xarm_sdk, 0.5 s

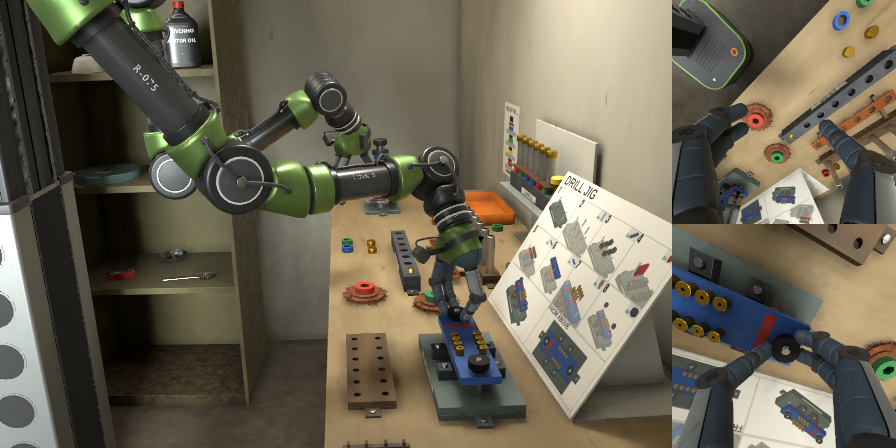R 629 -79 80, 0 0 -100, -46 89 0, 21, tips 0 -20 144, 12 19 146, -12 18 146. L 482 297 201, 0 0 -100, 77 64 0, 78, tips 0 48 146, 12 -47 147, -12 -47 147. Base. Camera 411 -1038 531, 2 96 -29, 100 -3 -4
right.set_servo_cartesian([629.5, -79.5, 80.2, 179.9, 0.1, -152.8])
right.set_gripper_position(143)
right.move_thumb(0.0, -19.6, 144.2)
right.move_index(11.5, 19.0, 146.3)
right.move_middle(-11.5, 18.5, 146.4)
left.set_servo_cartesian([481.9, 297.5, 200.5, 179.9, 0.2, 129.8])
left.set_gripper_position(527)
left.move_thumb(0.0, 48.1, 145.7)
left.move_index(11.5, -47.3, 146.6)
left.move_middle(-11.5, -47.1, 146.5)
base.move(0.0, 0.0, 0.0)

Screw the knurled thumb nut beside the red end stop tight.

right.set_servo_cartesian([629.0, -79.5, 81.4, 179.8, 0.1, -175.9])
right.set_gripper_position(42)
right.move_thumb(0.0, 4.9, 132.6)
right.move_index(11.5, -2.8, 137.5)
right.move_middle(-11.5, -3.3, 137.5)
left.set_servo_cartesian([481.8, 297.5, 200.6, 180.0, 0.3, 129.8])
left.set_gripper_position(531)
left.move_thumb(0.0, 48.0, 145.8)
left.move_middle(-11.5, -47.5, 146.5)
base.move(-0.1, 0.0, 0.0)
